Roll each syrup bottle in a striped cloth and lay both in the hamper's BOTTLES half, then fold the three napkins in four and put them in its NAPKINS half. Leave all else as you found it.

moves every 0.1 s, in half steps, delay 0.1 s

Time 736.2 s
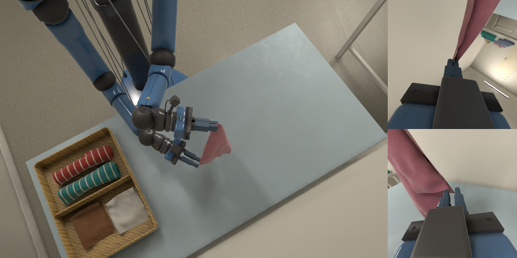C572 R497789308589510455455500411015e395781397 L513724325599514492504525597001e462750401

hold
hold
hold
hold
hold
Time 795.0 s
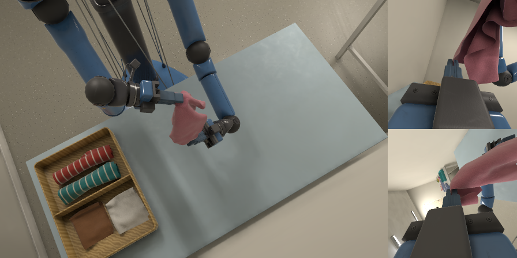C572 R486702339588547510454588495002e417748359 L488750319431445452450488586001e496761417

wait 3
R496500498 L502494501503496495500
R492502494 L504488500506492487500
R488502489 L508484502509490482500
R484502487 L511480501513490479500
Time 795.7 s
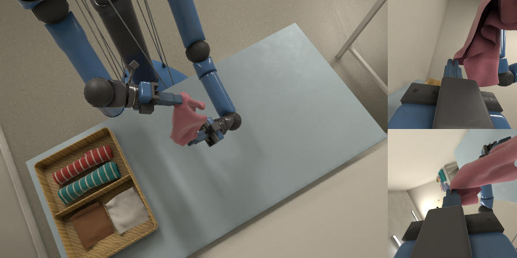C572 R484702337588547510454588495002e415748358 L489748319430453447445488583001e495765421

R480504486 L513476502513488478500
R479506483 L514472503512486477500
R479506480 L516470504513484475500
R477506479 L517468502513484475500
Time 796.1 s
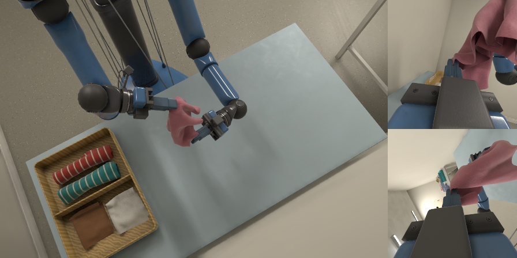C572 R480703333588547510454589495002e412749357 L492742319429472436435491576001e495769427

R476506481 L517470502513486473500
R476506481 L518472505515486474500
R479506480 L518472505515484474500
R480508481500500500510 L518474505513486475500
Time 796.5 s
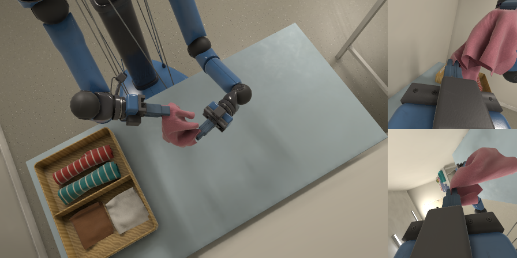C572 R475705329588547510454589495002e409749355 L495737320432491427427496568001e497769428

R481512484500500500506 L519476503511486474500
R480518486500500500511 L519480503510486471500
R481522484 L520478505510488471500
R481524484497502501518 L521478506510488471500
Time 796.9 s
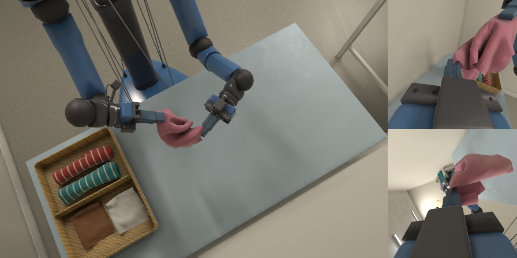C572 R471709325588546510454589495006e404751355 L500731321442513420420508559001e499767425

R481528484 L521478506510488471500
R481530484500502500510 L521478506510488471500
R483532485 L522480505510488471500
R483534485500502500506 L522480505511486470500
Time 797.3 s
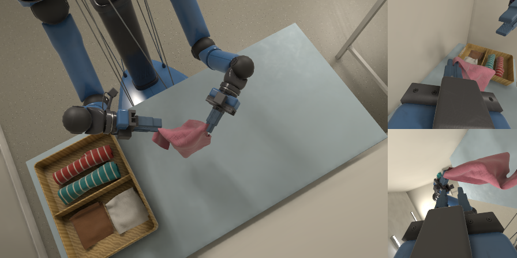C572 R467715322588547508454588495027e400755357 L505727322454531416418522553001e501763421

R482534487 L520482505511486470500
R482534487500502500507 L517484506510488471500
R482534487500502500500 L515488505510488471500
R483534489 L514492503510486471500
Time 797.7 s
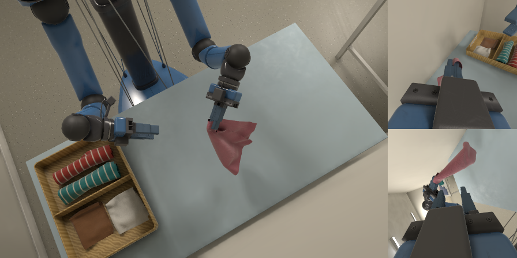C572 R463723318588547507454589496040e396760360 L509723323472546416419536547001e502758417

R486534493496502500500 L513494502509490469500
R486534493491502500500 L508498502509494469500
R485534495488500501500 L506500501509496469500
R485534495488500501500 L506500501507496468500
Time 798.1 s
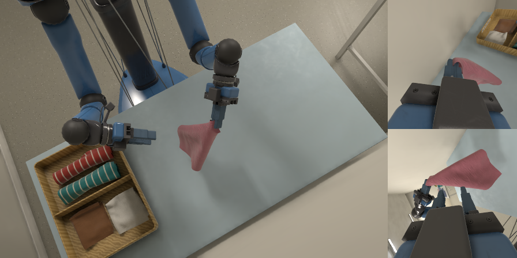C572 R460730317588547504454588493040e394763363 L511723323487555418425549545001e500756413

R485536495488500501500 L505502503507496468500
R485536495487500500500 L505502503507494468500
R485536495485500499500 L506500501508494466500
R486538497484500501500 L506498501508496466500
